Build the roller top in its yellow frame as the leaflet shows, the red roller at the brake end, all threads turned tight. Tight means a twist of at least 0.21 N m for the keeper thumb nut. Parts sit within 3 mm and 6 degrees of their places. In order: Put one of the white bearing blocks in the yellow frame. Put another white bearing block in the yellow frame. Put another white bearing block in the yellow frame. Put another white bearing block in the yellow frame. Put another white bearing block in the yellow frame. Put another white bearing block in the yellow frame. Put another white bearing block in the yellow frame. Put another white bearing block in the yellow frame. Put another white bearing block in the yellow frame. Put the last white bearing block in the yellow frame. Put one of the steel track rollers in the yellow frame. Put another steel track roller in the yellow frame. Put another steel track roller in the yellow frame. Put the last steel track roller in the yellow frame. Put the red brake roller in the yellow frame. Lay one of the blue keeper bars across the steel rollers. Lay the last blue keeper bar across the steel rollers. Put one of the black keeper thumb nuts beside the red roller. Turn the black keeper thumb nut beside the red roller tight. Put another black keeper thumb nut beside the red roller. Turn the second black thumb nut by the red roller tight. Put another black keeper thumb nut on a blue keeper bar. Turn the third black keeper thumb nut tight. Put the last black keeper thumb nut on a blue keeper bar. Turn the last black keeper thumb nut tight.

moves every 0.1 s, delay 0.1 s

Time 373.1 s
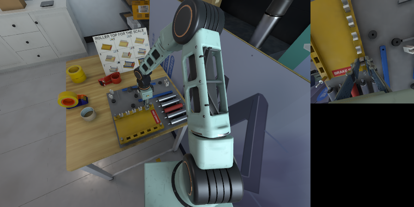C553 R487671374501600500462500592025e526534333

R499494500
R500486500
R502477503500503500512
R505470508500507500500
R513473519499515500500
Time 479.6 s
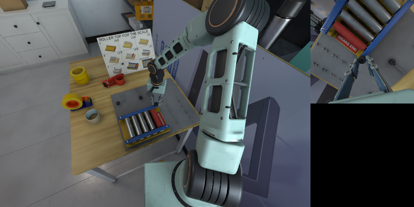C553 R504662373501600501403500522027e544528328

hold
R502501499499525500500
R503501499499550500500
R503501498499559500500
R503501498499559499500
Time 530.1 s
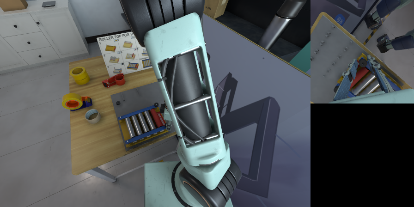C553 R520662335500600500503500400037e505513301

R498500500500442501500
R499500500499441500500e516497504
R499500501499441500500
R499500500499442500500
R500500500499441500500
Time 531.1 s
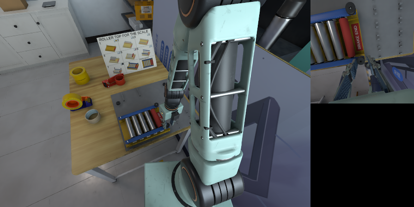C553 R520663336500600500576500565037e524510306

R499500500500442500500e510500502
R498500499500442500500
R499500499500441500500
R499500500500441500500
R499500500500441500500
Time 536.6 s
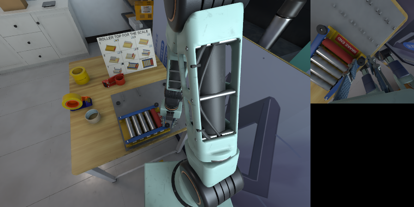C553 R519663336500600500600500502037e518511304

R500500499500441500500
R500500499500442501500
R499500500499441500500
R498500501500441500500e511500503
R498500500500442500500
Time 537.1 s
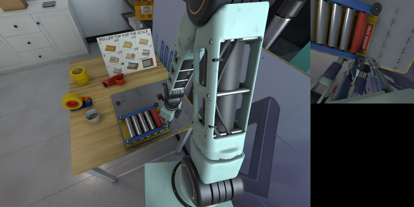C553 R519663336500600499540500592037e526510306

R500500499500442500500
R500500499500442500500
R499500499500442500500
R499500500500442501500
R499500500500442501500e515501503
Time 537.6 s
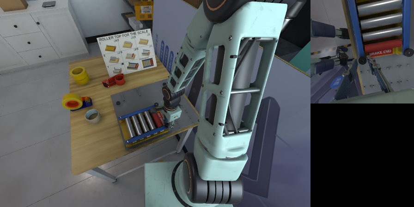C553 R520663336501600500436501577037e535511308

R499500500500445500486
R499500499500463500500
R500500500500484500500
hold
hold
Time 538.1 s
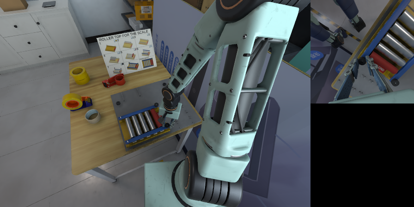C553 R519663336501600500404501529027e538512309

R500500500500500500495
hold
hold
R500500500500525500500
R501500500500550500500
R501500500500559500500
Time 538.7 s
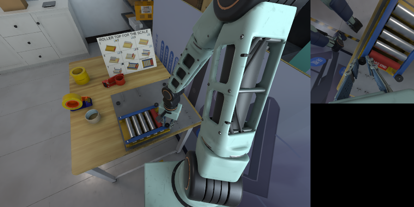C553 R519663336501600500421501562027e536511308

R502500500500559500500
R502500500500558499500
R503500500499559499500
R503500500499558499500
R503500500500559499500
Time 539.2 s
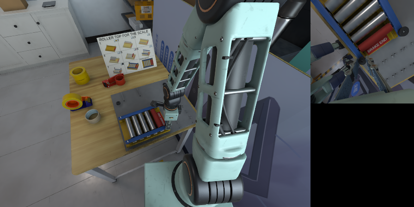C553 R519663336500600499521501598027e528511307

R503500500500559499500
R504500500500559499500
R504500500500560499500
R505500500500559499500
R505500500500559499500
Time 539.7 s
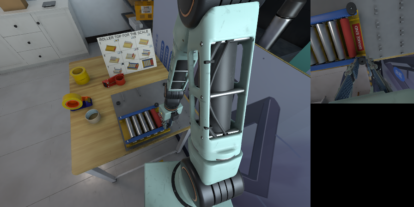C553 R519663335499600500597501524027e520511305

R506500500500560499500
R506500500500560499500
R506500500500559499500
R507500500500559499500
R507500500500559499500
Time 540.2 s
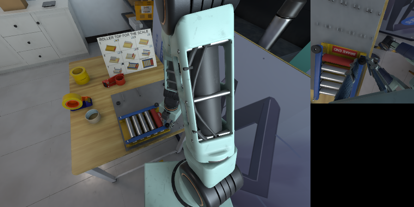C553 R518663335498600500564501423027e512512303

R508500500501560498500
R508500500501559497500
R508500499500559497500
R507500499500559498500
R506500500501559498500
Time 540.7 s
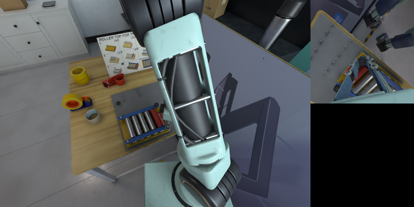C553 R518663335498600500458499409027e501514301

R506500500501556498510
R507500501501537497500
hold
R502501501500481499500
R502501501499454499500
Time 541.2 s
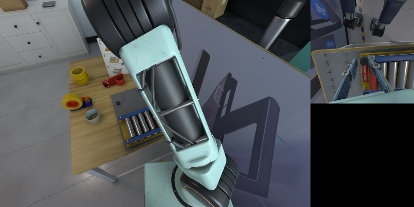C553 R519663336499600501424500435037e496516300

R502501500499442499500e517494504
R500500500499439499500
R500500500499440500500
R499500501499441501500
R499500500499441500500
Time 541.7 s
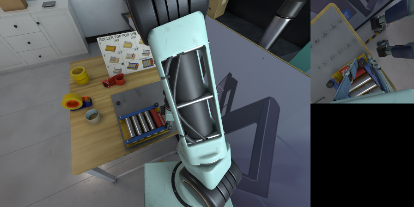C553 R520663336500600500514500401037e504513302

R499500500500441500500
R499500500499441500500
R499500500499441500500
R499500499499441501500
R500500499499442501500
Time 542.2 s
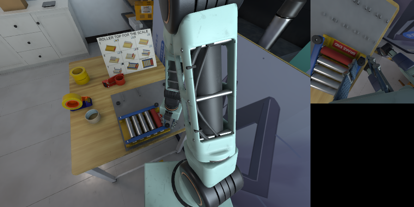C553 R520663336499600500598500481037e517511305

R500500500500442500500e512499503
R499500499500441500500
R499500499499442500500
R499500501500442500500
R499500500500442500500
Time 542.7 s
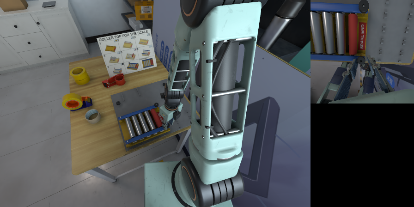C553 R519663336500600499560500580037e524511306

R499500500500441500500
R499500500500442500500
R499500500500442500500
R499500499500442500500
R499500499500442501500e514501502
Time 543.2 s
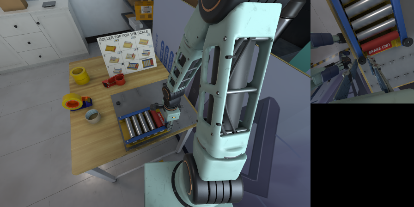C553 R520663336501600500464501593037e531511308

R499500499500442501500
R499500500500445500463
R500500500500464500500
R500500500500484500500
R500500500500495500500
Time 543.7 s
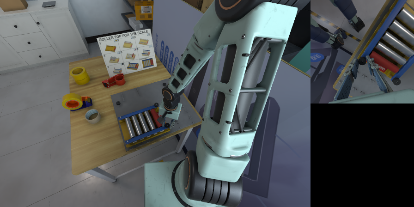C553 R520663336501600500405501530027e538512309

hold
hold
hold
hold
R500500500500525500500
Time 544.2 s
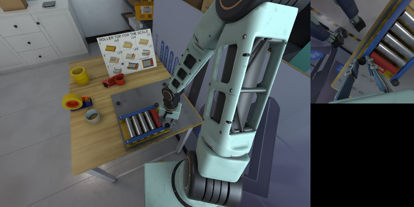C553 R520663336501600500404501529026e538512309

R501500500500550500500
R501500500500559500500
R502500500500558500500
R502500500500559500500
R502500500500559499500
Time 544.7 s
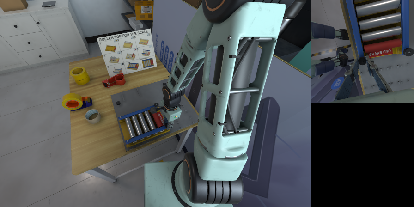C553 R519663336500600500477500597026e531511307

R503500500499559499500
R503500500499559499500
R504500500499559499500
R504500500499559499500
R505500500500559499500
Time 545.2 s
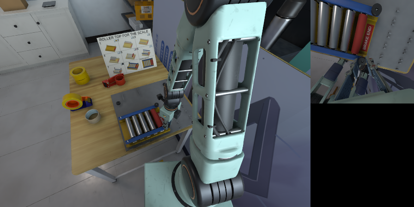C553 R519663336499600500578501563026e523511306

R505500500500559500500
R505500500500559500500
R506500500500559499500
R506500499500559499500
R506500499500560499500
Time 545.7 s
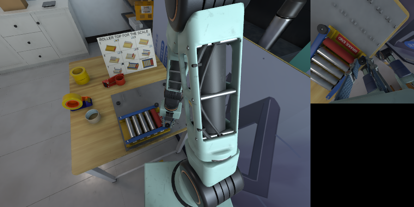C553 R519663336499600500591501458026e515511304

R507500499500559499500
R507500499500559499500
R507500499500559499500
R507500499500557498500
R507500499500546498500
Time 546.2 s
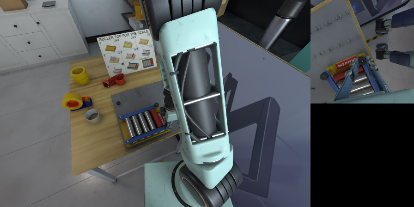C553 R518663336498600500503500400026e506513302

R507500499500532498500
R508500500500526497500e482506496
R508500500500525497500e482506496
R508500500500525498500e485505497
R508500500500526498500
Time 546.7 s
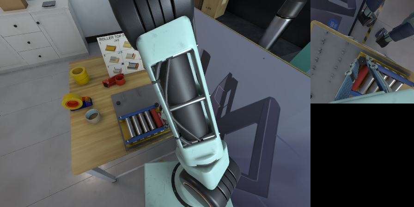C553 R518663336498600500451499413026e499515301

R508500500500525497500
R508500500500525497500
R508500500501525498500
R508500500501525498500
R509500500500525497500
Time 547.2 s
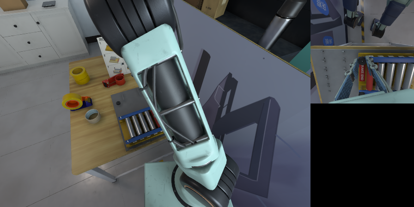C553 R518663336498600501416499445026e494517299

R509500500500526497500
R509500500500526497500
R509500500500525497500
R509500500500525497500
R509500500500524497500
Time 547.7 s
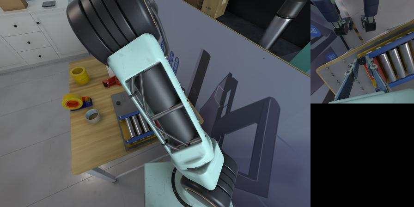C553 R518663336498600500400498490026e488520298

R509500500500515497500
hold
hold
R501500500500500500500
hold
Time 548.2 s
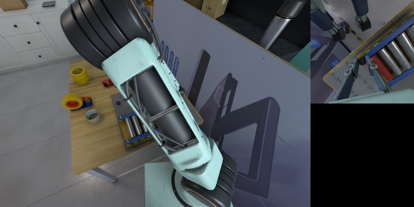C553 R517663336498600500400498504026e487521298

hold
hold
R500500500500500500500
hold
hold
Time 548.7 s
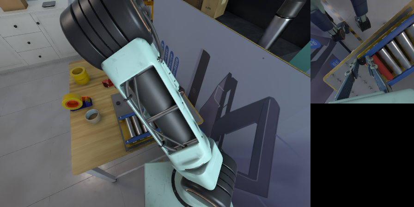C553 R517663336498600500400498505026e486521298

hold
R501500500500500500511
R504500500500502499500
R508500500500500497500
R506500499500479498500
R503500499499455499500
R503500499499444499500
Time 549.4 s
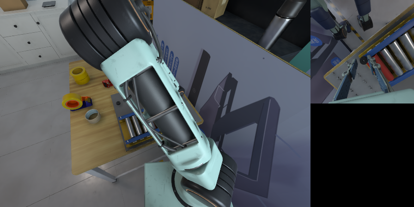C553 R519663336500600501401500484038e490519298

R503500499499442499500
R502500500499442500500e521491505
R501500500499442500500
R499500500499442500500
R499500500499443500500
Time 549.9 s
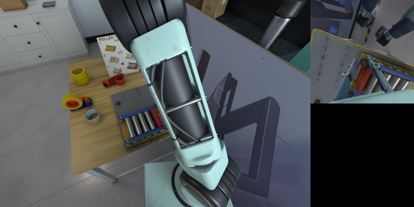C553 R520663335500600501469501405037e501514301

R499500501499443500500
R499500500499443501500
R499499501499443501500
R500499501499443500500
R499500500500443500500
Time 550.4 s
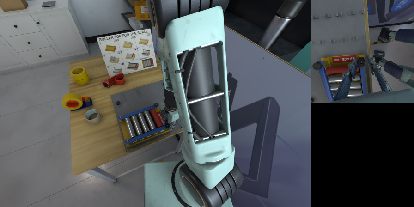C553 R519663336499600500570501429037e512511304

R499500500500443500500
R499500500499444500500e512499503
R499500499499447500463
R499500500500464500500
R500500500500484500500
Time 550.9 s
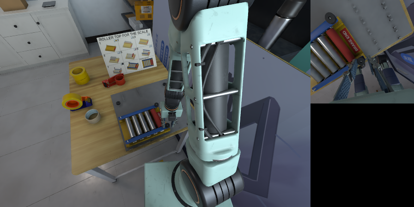C553 R519663335500600500597500524035e520511305

hold
R504500500500500500500
hold
hold
hold
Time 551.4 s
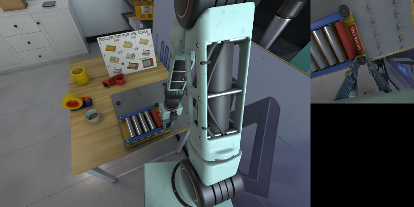C553 R519663336499600500595501532026e521511305

hold
R504500500500526500500
R505500500500548500500
R505500500500545499500
R505500500500534499500
R505500500500529499500
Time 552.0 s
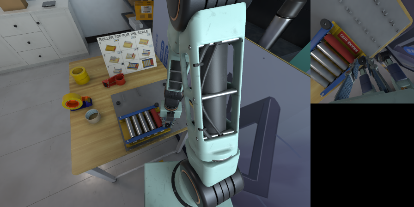C553 R519663336499600500598501479026e516511304

R505500500500527499500
R505500500500527499500
R505500500500527499500
R506500500500527499500
R506500500500527499500
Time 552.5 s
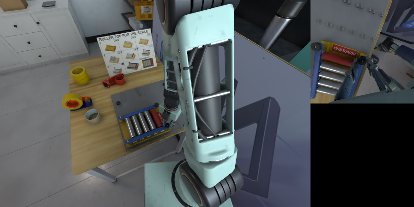C553 R518663336498600500577501436026e513512304

R506500500500528499500
R506500500501527498500
R506500500501527498500
R506499500500528499500
R506499499500527499500
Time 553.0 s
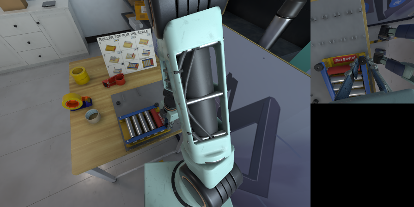C553 R518663336498600500539501408026e509512303

R506499499501527498500
R506499499501527498500
R506499499501528498500
R506499499500528498500
R506499499500527498500
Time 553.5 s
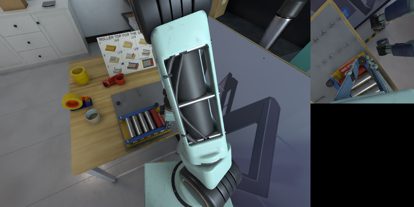C553 R518663335498600500491500400026e503514301

R506499499501527498500
R507499500501527498500
R507499500501527498500
R507499500501527498500
R507499500501527498500
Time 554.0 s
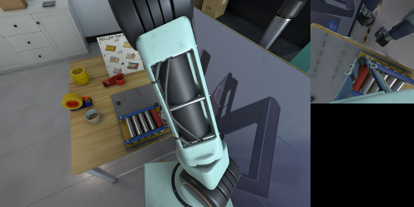C553 R518663336498600500447499415026e499515300

R507499500501526498500
R507499500500517498500
hold
hold
R501500500500500500500
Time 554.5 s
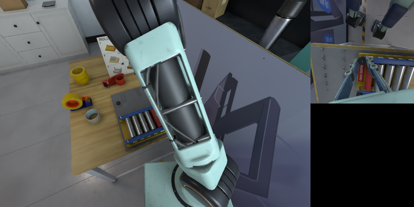C553 R518663335498600500426499433026e496516300

hold
hold
hold
R500500500500500500500
hold
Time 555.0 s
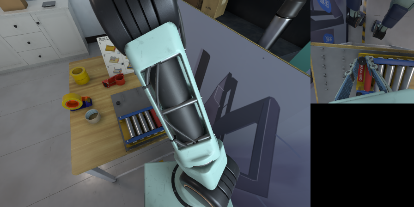C553 R518663336498600500427499432026e496516300

hold
hold
R501500500500501500511
R504500500500505499500
R506499500501504498500
R504499500500482499500
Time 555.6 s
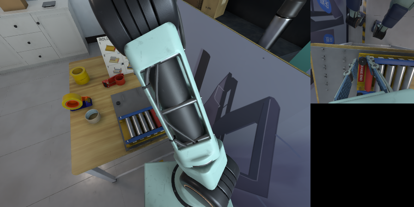C553 R519663336499600500424500435037e495516300

R501500500499457499500
R500500501499445500500
R499500501499443500500
R500500501500443501500
R499500500500442501500
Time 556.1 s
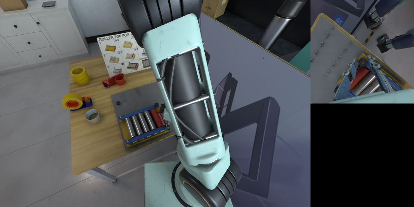C553 R519663336500600500500500400037e506513302

R499499500499443500500
R499500500499443500500
R499500501499443500500
R500500500499442500500
R499500500500443500500e513498503
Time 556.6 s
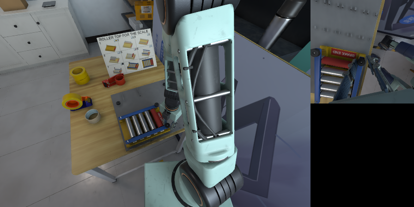C553 R519663336500600500589500454037e516511304

R499500500500444501500
R499500500499443501500
R499500500499443500500
R498500500500443500500
R499500500500447500463
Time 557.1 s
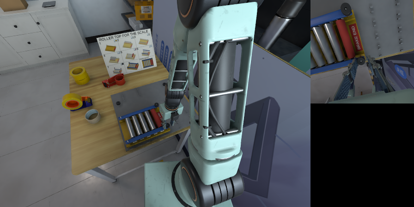C553 R519663335500600499582501558037e524511306

R500500500500465500500
R500500500500484500500
R500500500500495500500
hold
hold
